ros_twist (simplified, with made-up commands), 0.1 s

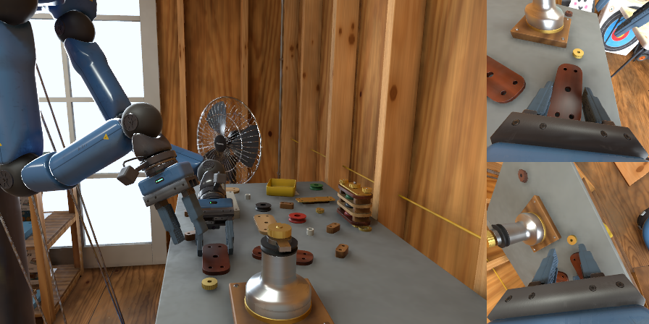R 428 -392 969, 37 -28 -89, -84 32 -45, 42. L 482 -280 881, -1 -82 -57, -100 1 0, 57. Base. Camera 444 -1023 1227, 13 97 -20, 99 -13 0

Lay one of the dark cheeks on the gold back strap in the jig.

right_twist: {linear: {x: 0.000, y: 0.000, z: 0.000}, angular: {x: 0.00, y: 0.00, z: 0.00}}
right_gripper: {position: 0.042}
left_twist: {linear: {x: -0.004, y: 0.007, z: 0.050}, angular: {x: 0.00, y: 0.00, z: 0.00}}
left_gripper: {position: 0.047}
cmd_vel: {linear: {x: 0.000, y: 0.000}, angular: {z: 0.00}}
